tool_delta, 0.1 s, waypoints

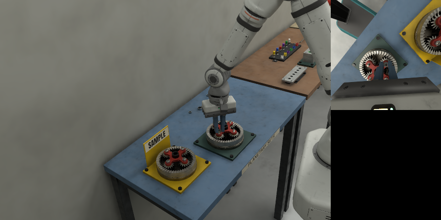R 123 724 963, 0 100 0, -99 0 -15, 12. Base. Camera 814, -6 54 84, 99 11 0

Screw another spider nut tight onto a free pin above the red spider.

R499500500501500501495 B500500499
